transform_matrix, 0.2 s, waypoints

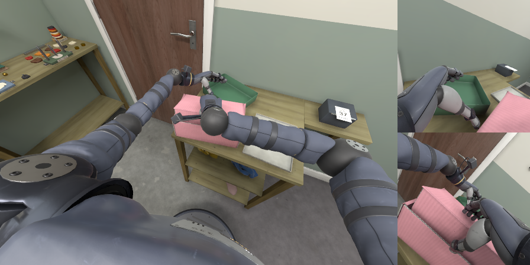R 496 162 153, 32 13 -94, 86 37 34, 69, tips 16 6 125, 21 90 126, 4 90 125, -12 84 122, -27 86 109. L 700 168 129, -1 -82 -57, -94 20 -28, 96, tips 16 15 121, 21 -106 124, 4 -106 125, -13 -107 121, -28 -103 103. Base. Camera 117 28 584, 53 23 -82, 39 -92 0
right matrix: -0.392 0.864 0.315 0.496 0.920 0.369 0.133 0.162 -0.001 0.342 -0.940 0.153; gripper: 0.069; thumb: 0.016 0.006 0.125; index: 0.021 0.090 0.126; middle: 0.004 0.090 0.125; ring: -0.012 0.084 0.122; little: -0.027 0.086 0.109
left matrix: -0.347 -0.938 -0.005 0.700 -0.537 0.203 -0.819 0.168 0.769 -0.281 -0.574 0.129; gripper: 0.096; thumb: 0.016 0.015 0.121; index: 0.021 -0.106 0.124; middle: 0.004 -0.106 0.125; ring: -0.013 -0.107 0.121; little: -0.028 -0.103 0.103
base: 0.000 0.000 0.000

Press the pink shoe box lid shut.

right matrix: -0.392 0.888 0.240 0.494 0.920 0.379 0.102 0.161 0.000 0.260 -0.966 0.151; gripper: 0.054; thumb: 0.014 0.010 0.125; index: 0.021 0.085 0.126; middle: 0.004 0.088 0.125
left matrix: -0.350 -0.937 -0.012 0.699 -0.534 0.210 -0.819 0.169 0.770 -0.280 -0.574 0.129; thumb: 0.018 0.016 0.120; index: 0.021 -0.107 0.124; middle: 0.004 -0.106 0.126; little: -0.028 -0.104 0.102
